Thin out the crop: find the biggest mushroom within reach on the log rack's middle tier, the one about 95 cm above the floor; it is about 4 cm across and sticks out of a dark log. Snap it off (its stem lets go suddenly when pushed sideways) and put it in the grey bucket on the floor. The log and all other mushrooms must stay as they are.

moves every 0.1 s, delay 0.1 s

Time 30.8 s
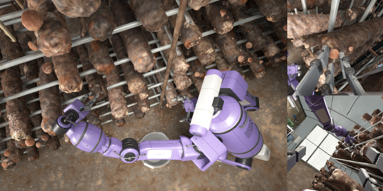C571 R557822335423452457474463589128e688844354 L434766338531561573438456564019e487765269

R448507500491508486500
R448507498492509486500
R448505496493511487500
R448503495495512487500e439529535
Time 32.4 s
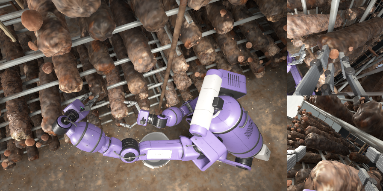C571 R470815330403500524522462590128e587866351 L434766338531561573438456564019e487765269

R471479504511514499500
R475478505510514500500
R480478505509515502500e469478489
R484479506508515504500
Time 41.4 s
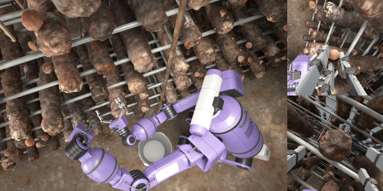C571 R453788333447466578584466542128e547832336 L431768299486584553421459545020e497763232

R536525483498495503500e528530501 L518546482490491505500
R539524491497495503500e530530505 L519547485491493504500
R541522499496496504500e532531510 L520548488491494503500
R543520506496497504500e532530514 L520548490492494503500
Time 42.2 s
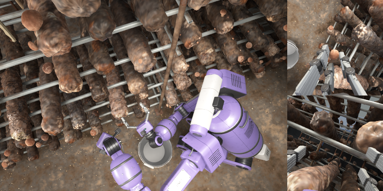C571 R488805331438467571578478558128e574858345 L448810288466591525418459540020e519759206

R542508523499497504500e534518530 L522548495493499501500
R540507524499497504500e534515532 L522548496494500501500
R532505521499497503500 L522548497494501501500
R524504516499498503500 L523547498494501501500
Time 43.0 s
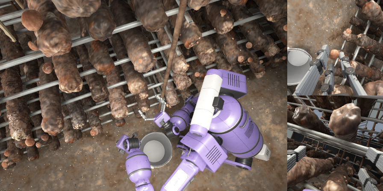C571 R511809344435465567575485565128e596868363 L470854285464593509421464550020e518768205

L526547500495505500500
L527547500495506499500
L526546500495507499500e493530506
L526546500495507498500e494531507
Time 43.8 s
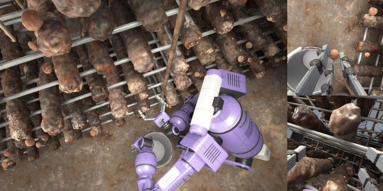C571 R511809344435465568575485564128e596869363 L491892286469595503432476569020e513792209

L531543501495513495500
L531541501495513495500
L526533501495512496500
L520524501496510497500
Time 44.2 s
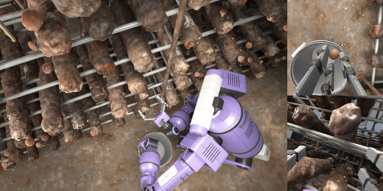C571 R511809344435465567575485564128e596868363 L504911286475597501446485583020e514807213

L511513500498505498500
hold
L500499500500500499500
L499499500
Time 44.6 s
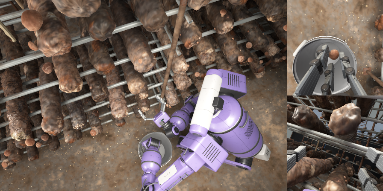C571 R511809344435465567575485564128e596868363 L508915287478597500451489587020e515812215

hold
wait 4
L500501501
hold
L500500500
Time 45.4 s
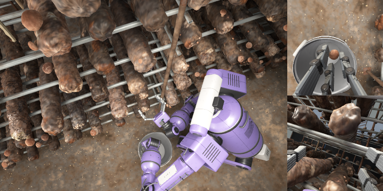C571 R511809344435465567575485564128e596868363 L508915287478598500451489587020e515812215

hold
L502506500
L505518500
L509532499501500499500
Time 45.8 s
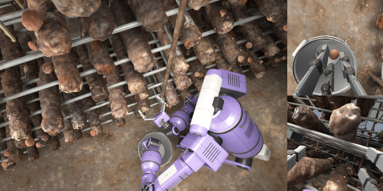C571 R511809344435465567575485564128e596868363 L509919287478598500451489587020e515814215

L512543500501499499500
L513549500501499498500e510530511
L513550500e510530513
L511551499501499498500
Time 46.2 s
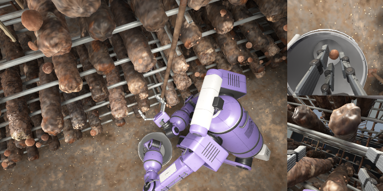C571 R511809344435465568575485564128e596868363 L514936286480598500450490586020e519824218

L511551499501499498500
L510551500
L510551500501500499500
L508551500501499498500
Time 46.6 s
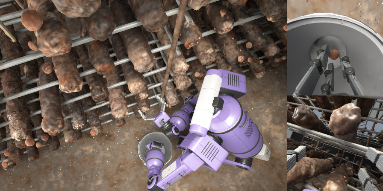C571 R511809344435465568575485564128e596869363 L519962286483599502449490585020e527841227

L507551500501499498500
L505551500501499498500
L504551500
L502547500500499499500
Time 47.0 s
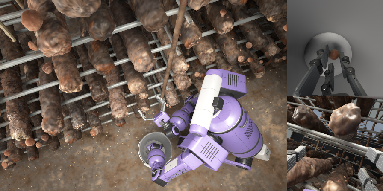C571 R511809344435465568575485564128e596869363 L521982286486599503447490585020e532850236

L501541500500499499500
L500532499500500499500
L500522499500500499500
L499512500
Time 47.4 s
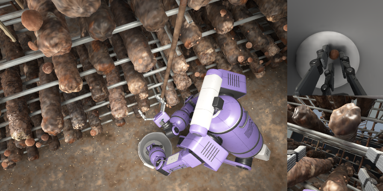C571 R511809344435465568575485564128e596869363 L522999287488599503447491584020e540861253

L499505500
hold
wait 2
L500500499500500500525
hold
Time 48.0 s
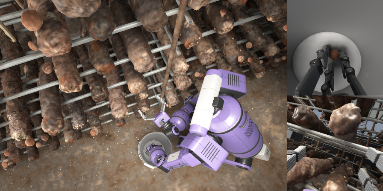C571 R511809344435465567575485564128e596868363 L521999287488599503447491584020e541862255

hold
hold
hold
hold
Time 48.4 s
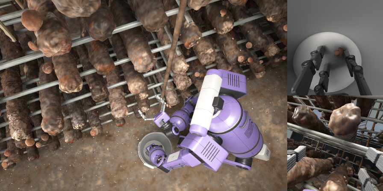C571 R511809344435465567575485564128e596868363 L521999286488599503447491584045e541862255

L500494500
L500483500500500501500
L500469500e484483467
L499458500500501501500e480476462
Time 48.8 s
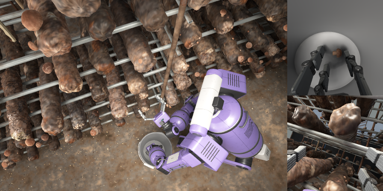C571 R511809344435465567575485564128e596869363 L521998286487599503447491584045e540860251

L497451500499501502500e480473462
L497450500
L496450500500501501500
L495450499500501501500
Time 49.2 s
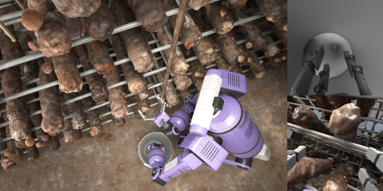C571 R511809344435464567575485564128e596868363 L520975287485599502448490585045e530846232

L494450500499501502500
L492450500
L491450500499500501500
L491450500499500502500
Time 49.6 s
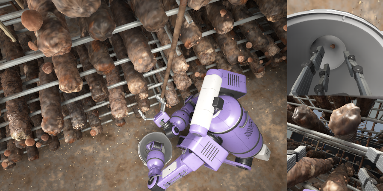C571 R511809344435464567575485564128e596868363 L518956286483598501449490585045e525837224

L490451501e484470488
L489451501499501501500e484468490
L488451501499501501500e486468490
L487451501499501502500e488468490
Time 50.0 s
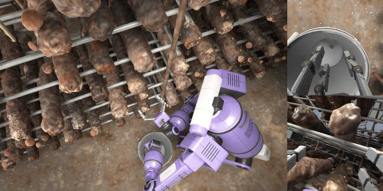C571 R511809344435464567575485564128e596868363 L513931287480598500450489586045e517820217

L488457500
L490465500
L494478500500500501500
L497490501
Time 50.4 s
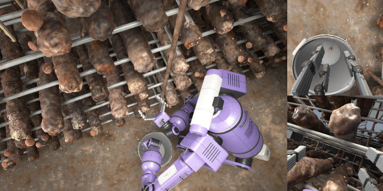C571 R511809344435464567575485564128e596868363 L508914287478598500451489586045e514810214

hold
hold
hold
hold
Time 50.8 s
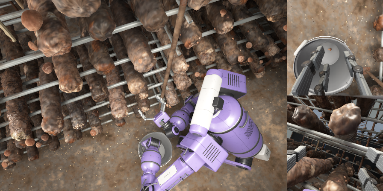C571 R511809344435465567575485564128e596868363 L508913287477597500451489586045e514810214

hold
hold
hold
hold
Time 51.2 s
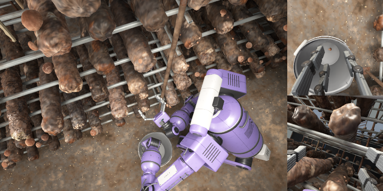C571 R511809344435465567575485564128e596868363 L508913287477597500451489586045e514810214

hold
hold
hold
hold
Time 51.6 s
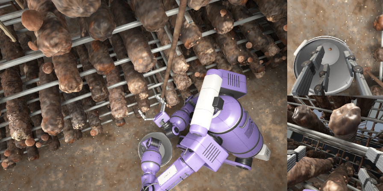C571 R511809344435465567575485564128e596868363 L508913287477597500451489586045e514810214

done
